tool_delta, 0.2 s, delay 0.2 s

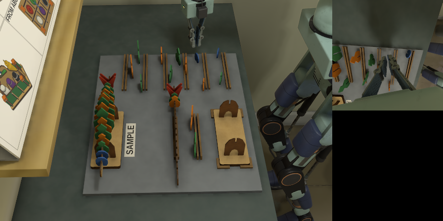R 96 1006 1317, 0 100 0, 94 0 34, 8. Base. Camera 1097, -1 72 70, 100 1 0

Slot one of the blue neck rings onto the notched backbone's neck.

R497500537500500500512
